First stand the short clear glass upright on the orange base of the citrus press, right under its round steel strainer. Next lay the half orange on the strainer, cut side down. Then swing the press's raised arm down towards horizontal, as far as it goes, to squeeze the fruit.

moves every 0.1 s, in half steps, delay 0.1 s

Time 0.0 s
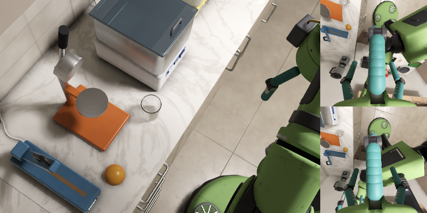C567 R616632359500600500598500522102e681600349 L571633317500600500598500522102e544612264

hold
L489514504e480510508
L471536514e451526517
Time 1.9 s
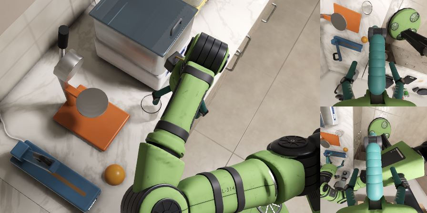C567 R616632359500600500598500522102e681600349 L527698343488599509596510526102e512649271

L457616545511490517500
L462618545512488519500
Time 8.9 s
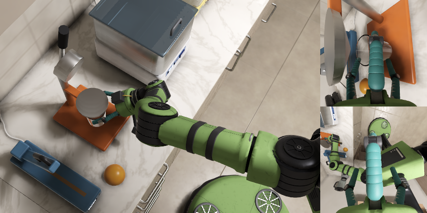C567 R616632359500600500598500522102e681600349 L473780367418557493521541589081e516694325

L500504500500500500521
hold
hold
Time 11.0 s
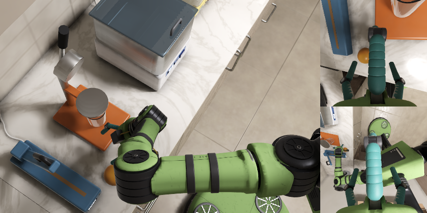C567 R616632359500600500598500522102e681600349 L488778334457590495508509599102e506676286

L499506432518482463500
L502504439519482467500
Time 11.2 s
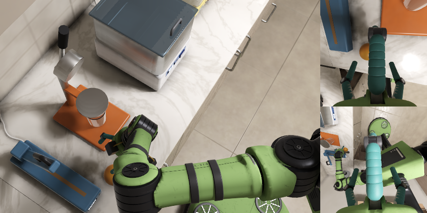C567 R616632359500600500598500522102e681600349 L487779327468595498504503600102e507673279

L501502452515484473500
L501500465511488478500
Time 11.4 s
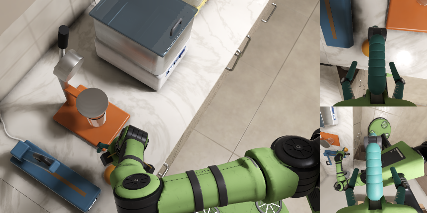C567 R616632359500600500598500522102e681600349 L488779322478597502498498600102e508670275

L501500480507492486500
L500500489503496492500
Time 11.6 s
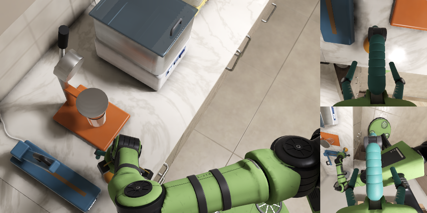C567 R616632359500600500598500522102e681600349 L488779319483599504494495600102e509669273

hold
hold
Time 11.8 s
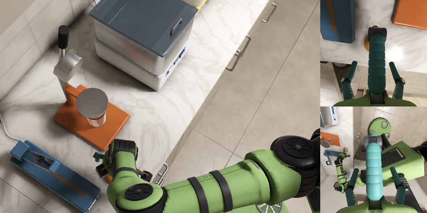C567 R616632359500600500598500522102e681600349 L488779319486599505493494600102e509669273

hold
L500522500
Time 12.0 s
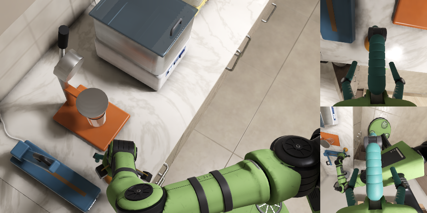C567 R616632359500600500598500522102e681600349 L488779319486599505493494600102e509669273

L500544500
L500566500
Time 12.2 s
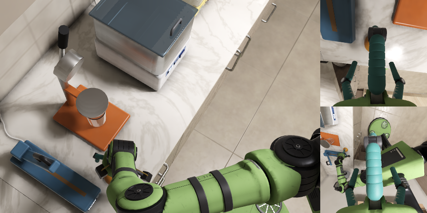C567 R616632359500600500598500522102e681600349 L488780319486599505493494600102e508670275

L500570500
L498560501
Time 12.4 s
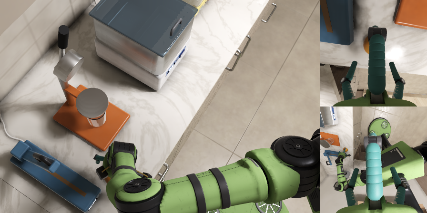C567 R616632359500600500598500522102e681600349 L488786319486599505493494600102e507673279

L500546500
L500524500
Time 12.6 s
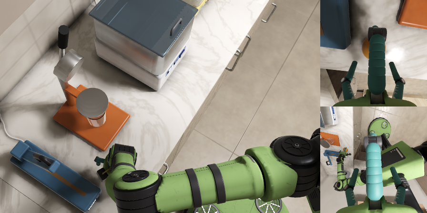C567 R616633359500600500598500522102e681600349 L487792319486599505493494600102e507676282

hold
hold
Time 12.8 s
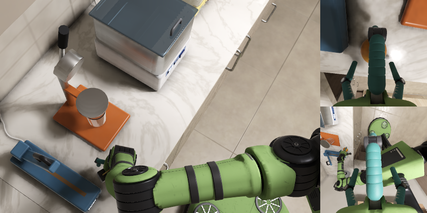C567 R616632359500600500598500522102e681600349 L488794319486599505493494600102e507676283

hold
L500500500
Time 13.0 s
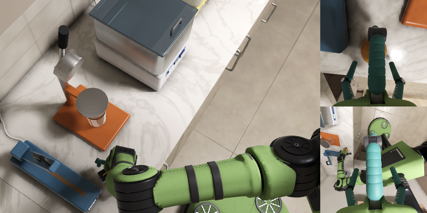C567 R616632359500600500598500522102e681600349 L488794319486599505493494600102e507676283

L500500500500500500460
L500500500500500500460
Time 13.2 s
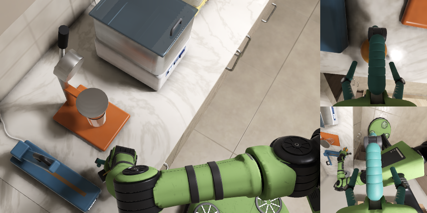C567 R616632359500600500598500522102e681600349 L488794319486599505493494600100e507676283

L500500500500500500460
L500500500500500500460
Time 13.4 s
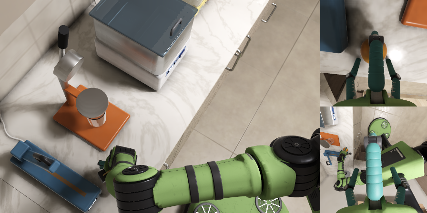C567 R616632359500600500598500522102e681600349 L488794319486599505493494600069e507676283

L500502500500500500490
L500500500500500500490
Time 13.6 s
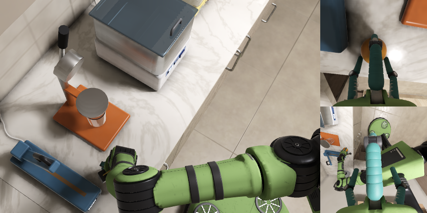C567 R616632359500600500598500522102e681600349 L488794319486599505493494600067e507676283

L498496501500500500490
L498472505500500500490
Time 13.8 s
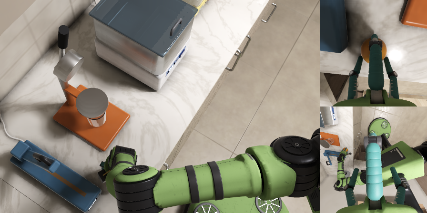C567 R616633359500600500598500522102e681600349 L488794319486599505493494600067e507676283

L496440512500498500500
L491410532501494502500
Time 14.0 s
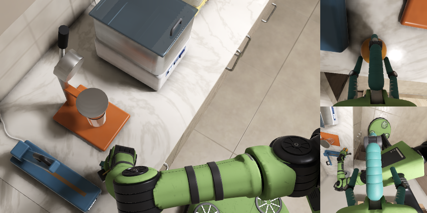C567 R616633359500600500598500522102e681600349 L487790319486599505493494600067e507674281

L488396550501490502500
L482390569501486502500
